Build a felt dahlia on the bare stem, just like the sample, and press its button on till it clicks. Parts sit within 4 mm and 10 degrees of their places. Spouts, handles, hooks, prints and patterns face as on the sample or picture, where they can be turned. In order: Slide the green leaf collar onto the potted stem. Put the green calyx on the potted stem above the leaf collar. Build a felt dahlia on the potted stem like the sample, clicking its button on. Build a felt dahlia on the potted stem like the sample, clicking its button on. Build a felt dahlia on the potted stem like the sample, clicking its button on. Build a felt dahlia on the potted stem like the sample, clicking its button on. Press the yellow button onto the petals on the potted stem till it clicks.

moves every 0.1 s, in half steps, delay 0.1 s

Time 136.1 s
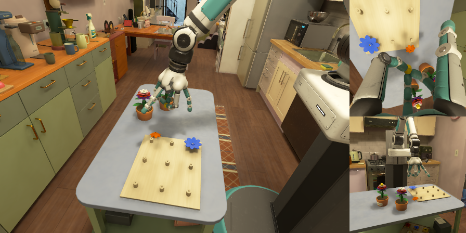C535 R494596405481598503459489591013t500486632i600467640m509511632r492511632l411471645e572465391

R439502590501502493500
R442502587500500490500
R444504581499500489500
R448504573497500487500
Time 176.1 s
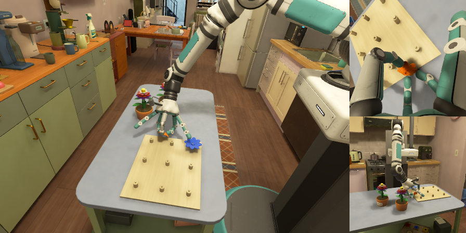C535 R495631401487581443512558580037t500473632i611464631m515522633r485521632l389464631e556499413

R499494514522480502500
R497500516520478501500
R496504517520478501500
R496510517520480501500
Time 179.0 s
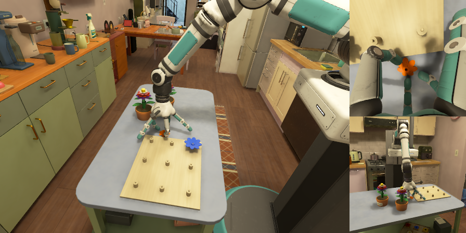C535 R495638410508598482474520594049t500467633i613463629m519526633r481526633l387463629e552501404

R494508492
R496504492500500500500
R496504492
R496504492
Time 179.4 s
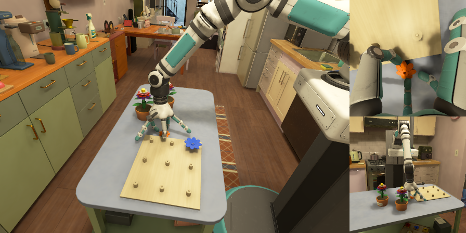C535 R494638408509598482478519596049t500467633i613463629m519526633r481526633l387463629e551503402

R497502495
R497500497
R497496500
R497494500
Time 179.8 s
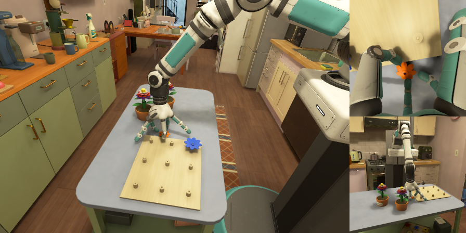C535 R494638407509598482478519596050t500467633i613463629m519526633r481527634l387463629e551502401

R498492499
R497488497r500498499
R495486493
R495486491
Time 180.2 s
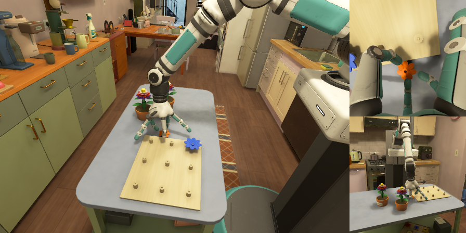C535 R494635406509598482478519596049t500468633i613463629m519526633r481527633l387463629e551500401

R496486486
R496486483
R492488481
R492492478
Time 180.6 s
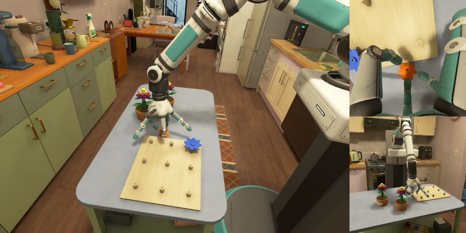C535 R493631403509598483478519596049t500468633i613463629m519526633r481526633l387463629e552497399

R495496478
R495500478
R495502475
R493504474r500501501
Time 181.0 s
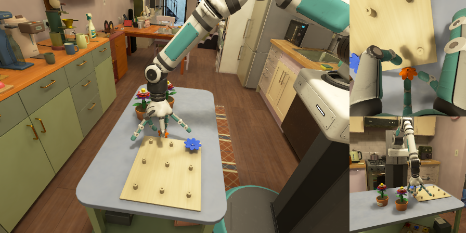C535 R492629398509598483478519596048t500467633i613463629m519526633r481525632l387463629e552495396

R492504478
R492500481
R496496483
R496492489
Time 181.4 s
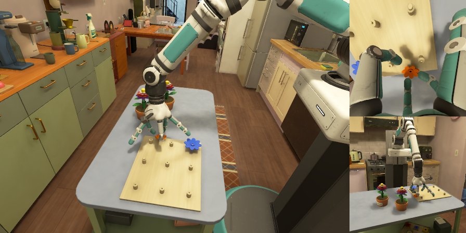C535 R491629392509598483478519596049t500467633i613463629m519526633r481526633l387463629e552495393

R495492496
R497496500
hold
hold
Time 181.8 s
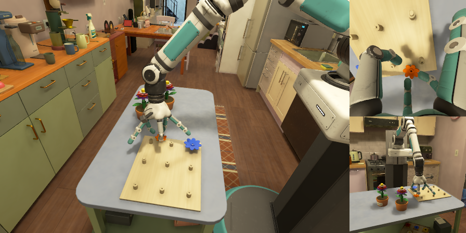C535 R491627391509598483478519596049t500467633i613463629m519526633r481526633l387463629e552493392

hold
R497504503500498500500t500499501m501502503r499502503
R498504506502498501500
R498502509503494503500m501501502
R500502510506492505500
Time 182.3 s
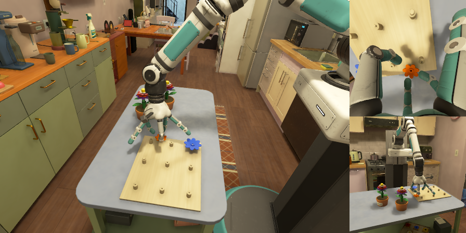C535 R491627392509598484475518595052t500467634i613463629m520528636r480528636l387463629e552493392

R501504511508490506500
R501506514508490506500
R503514515508488506500
R503522515509488505500
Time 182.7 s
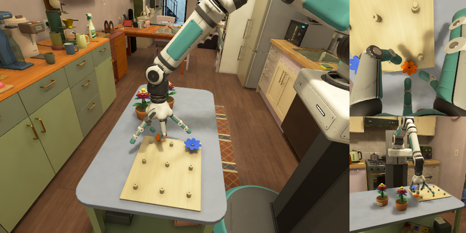C535 R492628394505599490467511594053t500466634i613463629m520528636r480528636l387463629e553491391

R503528515509488505500
R503530515507490504500
R501532514507490504500
R500530513506490505500
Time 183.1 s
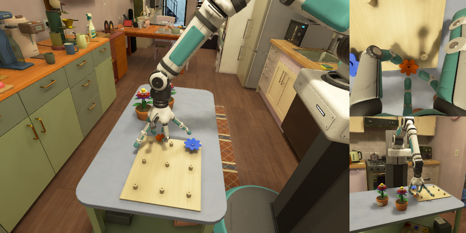C535 R493634398502600497459504591053t500466634i613463629m520528636r480528636l387463629e552493391

R501524508505494504500
R501516506503496503500
R497510503
hold
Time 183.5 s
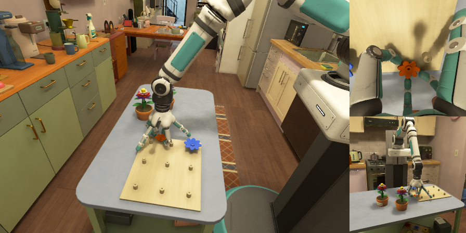C535 R493637399500600499456501590053t500466634i613463629m520528636r480528636l387463629e551495391

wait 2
Rt500504498m498497497r502497497
R497506503t500506498m497496497r503496497
hold
R499506502t500502500m498497499r502497499
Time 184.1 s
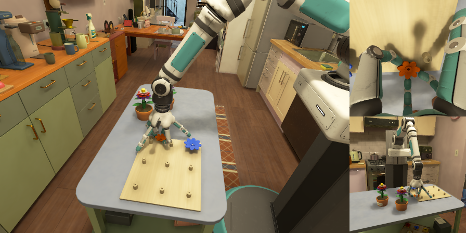C535 R493637399500600500456500590047t500470633i613463629m519526634r481526634l387463629e551495391

Rm498497500r501499499
Rm500499500
Rt500498500i499501501m499499499r501498499l501500501
Ri495502504l505502504
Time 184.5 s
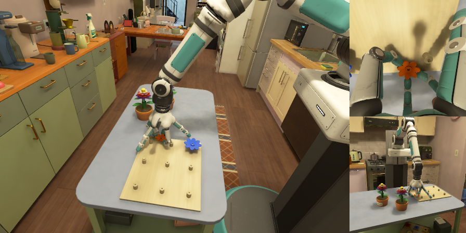C535 R493637399500600499456501590043t500471633i613463629m517524633r482524633l387463629e551495391

Rt500501499i494502505m497496499r503495499l506502505
R496500502t500502498i494502505l506502505
R496496502r503497499l505502504
R496490502500502500500i496501503l504502504
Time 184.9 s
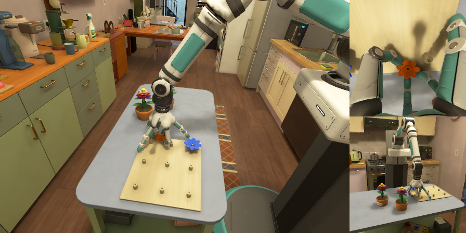C535 R493637399500600499456500590040t500470633i607465634m516522633r484521633l393465634e551494391

R496484499500506500500t500502499i496501503l504501503
R493480496500512500500l503501502
R488478495501518498500l501500500
R487476494501522498500l501500500
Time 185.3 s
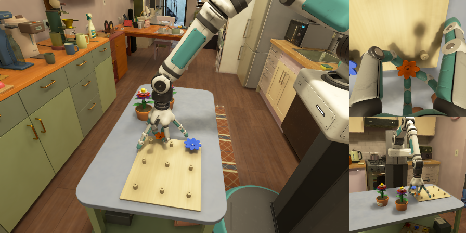C535 R492632398500600500462500592040t500470632i603466637m516521633r484521633l398467638e553491390

R484476492500524500500
R482480490500524500500
R482484490498524499500
R482490490498524499500
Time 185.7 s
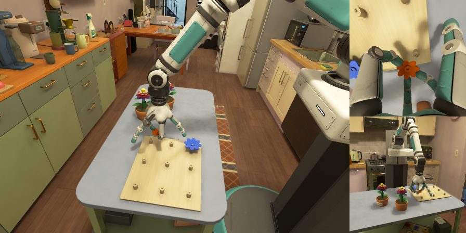C535 R489627396500600500479500598039t500470632i602467637m516521633r484521633l399467638e553490388

R482498490500526500500
R482506490500526500500
R484512492499524502500
R485516493499522502500
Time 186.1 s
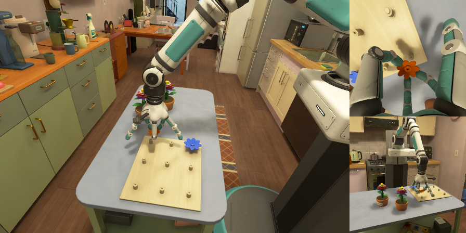C535 R486626393501600500496500600039t500470632i602467637m516521633r484521633l399467638e553491387

R487518494500518500500
R490516497500512500500t500501500m499498498r501499499
R493512499500508500500i501500500l498500499
Ri502500499m499499499l497499499
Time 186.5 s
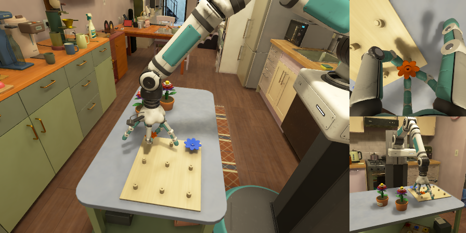C535 R484629392500600500510500600039t500470632i602467637m516521633r484521632l399467638e551494386

R497504500i502499498m499500500r500499500l497499498
Ri502499498
Rl497499497
R497504503t500501500
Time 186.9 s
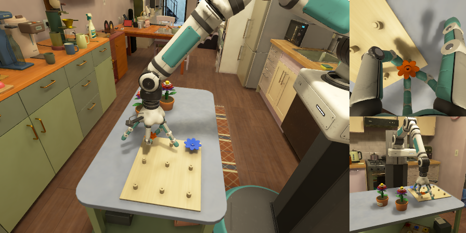C535 R484629391500600500511500599039t500470633i604466636m516521632r484521632l396466637e551494386

R497506503i502500499l493498494
R496508505500502500500i502500498r501500500l493498494
R496510505i502499498
R498512506i502499498l494498495
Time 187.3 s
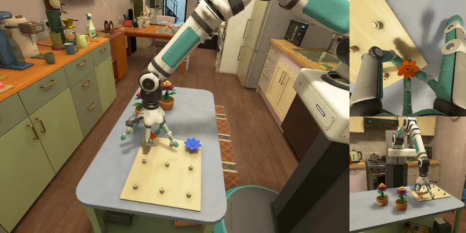C535 R483630392500600500512500599039t500470633i607465635m516521632r483521633l396466637e551495386

R498512506t500500499
R496510505i502499498m501500500l495498496
R497508503
R499506504t500502499m500500499r501499499
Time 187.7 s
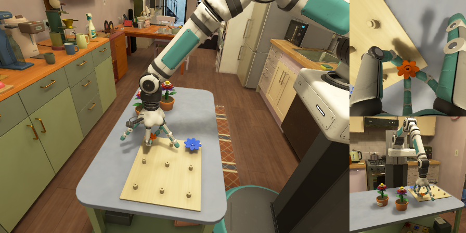C535 R483631392500600500512500599040t500469633i609464632m516521632r484521633l390464632e550496387

R497504503i499501502m499499499l500500499
R496504502i498501502m498499499l501501501
Ri495502504l501501501
R497504500i497501502l501500500
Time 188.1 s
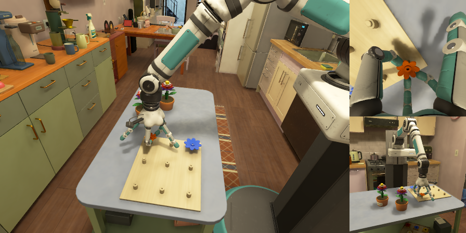C535 R483632393500600500512500599039t500470632i610464632m516521632r484521632l393465634e550496387

R497504500m500499500
R499506502
Rm500498500r501498499
R499506504i504499497
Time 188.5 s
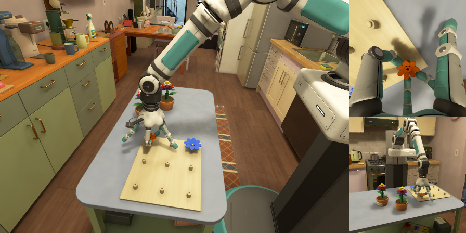C535 R483632392500600500512500599039t500470632i602467638m516521632r484521632l397466638e550497387

Rl496499497
R496506502
R496506502
R497506500
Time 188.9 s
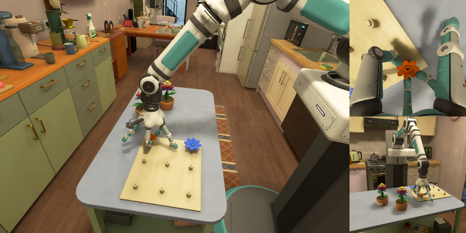C535 R483632393500600500512500599039t500470632i605466636m516520632r484520632l396466637e550497387

hold
hold
Rt500501500
Ri502499498r501500500
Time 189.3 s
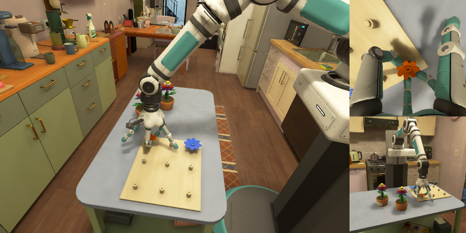C535 R483633392500600500512500599038t500470632i605466636m516520632r484520632l394466636e550497387

Rm500499500
Rt500500499i501500499m500499500r500499500
Rt500499500i501500500m500501500r499500500l499500500
hold
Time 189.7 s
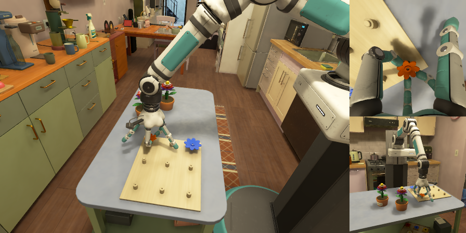C535 R483633392500600500512500599039t500470632i604467637m516521633r484520632l394466636e550497387

Rt500499500m501501500r499501500
Rt500498500m501501500r499501500l500500501
R497504503t500496502i500500501m502503500r498503500l502500502
Rt500493506i503499498m505507504r495507504l498499499
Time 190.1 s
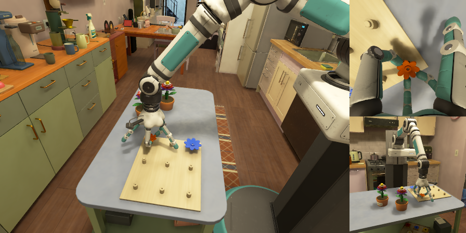C535 R483633392500600500512500599043t500468633i605466636m517522633r483522632l394466636e550497387

Rt500492509i505498496m506509508r494509508l496499496
Rt500491511i505498495m506509511r493510512
Rt500495507m504507508
Rt500499503i504499496r498504505l497499497
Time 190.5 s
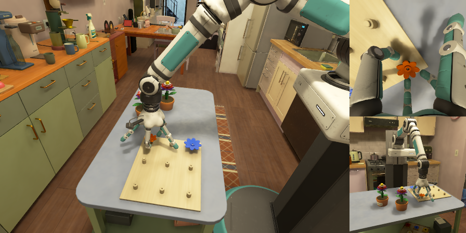C535 R483633392500600500512500599065t500458643i608465633m524532642r476532642l394466635e550497387

Rt500499501i503499498
Rt500501499i502499498
Ri504499496
Rt500500499i504499496
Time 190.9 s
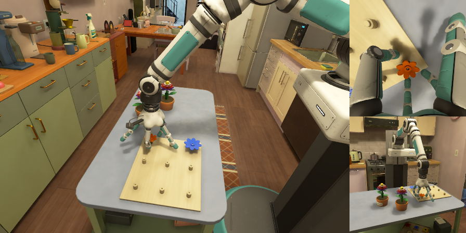C535 R483633392500600500512500599068t500459644i609464632m525534644r475534645l395466636e550497387

hold
Rt500499501
hold
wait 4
R499496502
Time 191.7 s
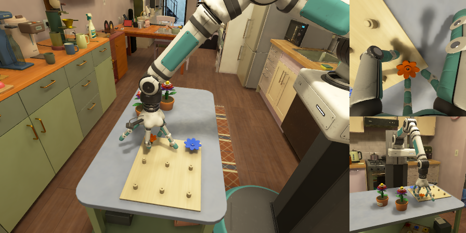C535 R483633392500600500512500599069t500458645i613464629m525534644r475534645l395466636e550497387

R499488502
R504476501499498502500
R513466500500494503500
R525454498501490506500
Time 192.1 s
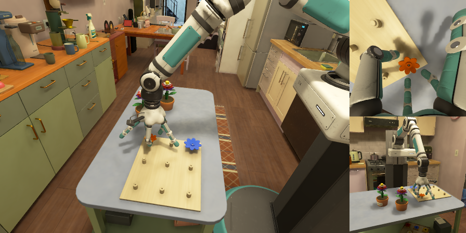C535 R484628392499600500511500599069t500458645i613464629m525534644r475534645l395466636e551494387

R538448495501488508500
R546442494501486511500
R553438495501482511500
R558436493502482510500
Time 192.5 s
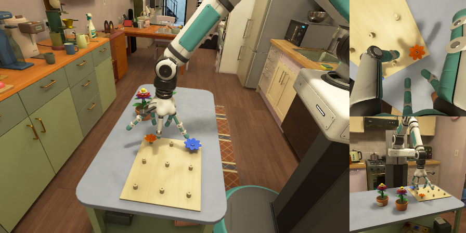C535 R495614390490600500499499600069t500458645i613464629m525534644r475534645l395466636e563474385

R560438493502484510500
R559442491502484510500
R556446492502482510500
R549452494504484511500
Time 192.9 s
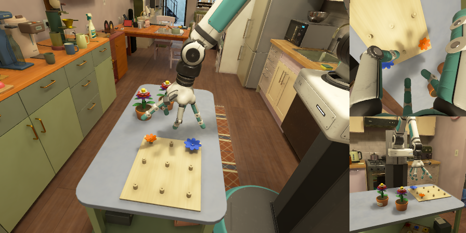C535 R507601388483598501488497599069t500458645i613464629m525534644r475534645l395466636e574462384

R541460497504486508500
R530474499503490505500
R516484500500494503500
R507494501
